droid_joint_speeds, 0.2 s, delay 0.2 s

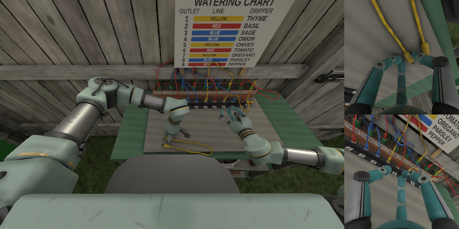R joints 46 72 -93 134 -19 -74 -143, 480 -301 160, 97 10 -22, 10 -100 0, 17, tips 0 -34 146, 8 4 147, -6 3 146. L joints 80 8 -108 99 -132 99 -126, 403 11 33, -2 17 -99, -98 17 5, 17, tips 0 34 147, 8 -4 147, -6 -3 146. Torso joints 425. Base. Head 0 53. Camera 100 -3 632, 60 0 -80, 0 -100 0

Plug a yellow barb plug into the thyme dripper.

[0.00, 0.00, 0.00, 0.00, 0.00, 0.00, 0.00, 0.89, 0.000, 0.000, 0.000, 0.000, 0.000, 0.000, 0.000, 0.000, 0.000, -0.01, 0.01, -0.01, -0.02, 0.00, -0.02, -0.01, 0.88, 0.000, 0.000, 0.000, 0.000, 0.000, 0.000, 0.000, 0.000, 0.000, 0.000, 0.000, 0.000, 0.00, 0.00, 0.00]
